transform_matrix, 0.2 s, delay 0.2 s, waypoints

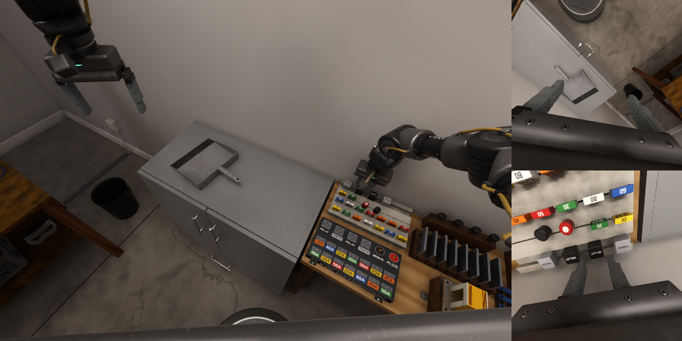R 603 -459 84, 18 -12 -98, 55 83 0, 37. L 552 288 507, 0 0 -100, 0 100 0, 110. Base. Camera 126 -4 807, 62 -3 -79, -5 -100 0
right matrix: -0.812 0.555 0.182 0.603 0.541 0.832 -0.121 -0.459 -0.218 0.000 -0.976 0.084; gripper: 0.037
left matrix: -1.000 0.000 -0.001 0.552 0.000 1.000 0.000 0.288 0.001 0.000 -1.000 0.507; gripper: 0.110
base: 0.000 0.000 0.000

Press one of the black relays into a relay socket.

right matrix: -0.812 0.553 0.187 0.602 0.539 0.833 -0.122 -0.459 -0.223 0.002 -0.975 0.068
left matrix: -1.000 -0.001 -0.001 0.552 -0.001 1.000 0.000 0.288 0.001 0.000 -1.000 0.507
